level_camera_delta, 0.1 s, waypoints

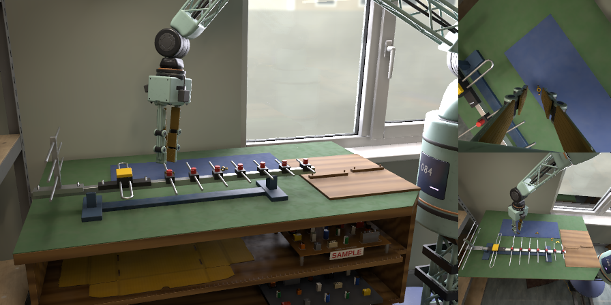R -192 411 1314, -7 99 -14, 46 16 87, 41. Base. Camera 1293, 0 29 96, 100 0 0

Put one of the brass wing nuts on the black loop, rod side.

R500500499515477495500 B500500500
